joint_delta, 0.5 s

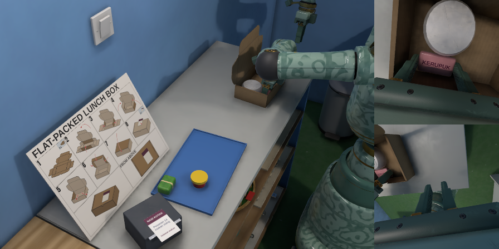R joints 79 59 -72 118 120 -100 89, 429 -219 141, 0 24 -97, -2 -97 -24, 19. L joints 89 18 -108 102 90 -85 114, 454 45 20, 20 0 -98, -2 -100 -1, 69. Torso joints 315. Base. Camera 60 1347 971, 38 -66 -64, -87 -50 0

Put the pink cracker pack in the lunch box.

L496499503485499505485515 B500500500
